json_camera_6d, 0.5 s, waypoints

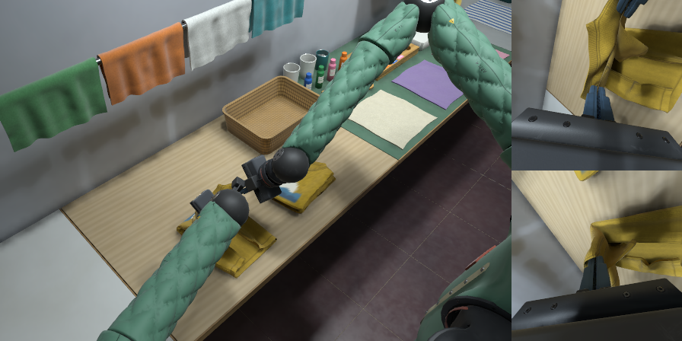R -42 53 1194, -60 32 73, 44 90 -3, 2. L -133 118 1115, -36 17 92, 62 77 10, 3. Base. Camera 1027, 2 -70 -71
{"right": {"position": [-0.042, 0.053, 1.194], "rotation": [0.668, -0.301, 0.681, 0.439, 0.898, -0.033], "gripper": 0.002}, "left": {"position": [-0.133, 0.118, 1.115], "rotation": [0.694, -0.609, 0.384, 0.624, 0.775, 0.102], "gripper": 0.003}, "base": [0.000, 0.000, 0.000]}

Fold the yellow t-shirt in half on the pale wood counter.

{"right": {"position": [-0.015, 0.095, 1.198], "rotation": [0.672, -0.296, 0.679, 0.379, 0.925, 0.029], "gripper": 0.005}, "left": {"position": [-0.103, 0.164, 1.120], "rotation": [0.693, -0.612, 0.380, 0.589, 0.785, 0.190], "gripper": 0.006}, "base": [0.000, 0.000, 0.000]}
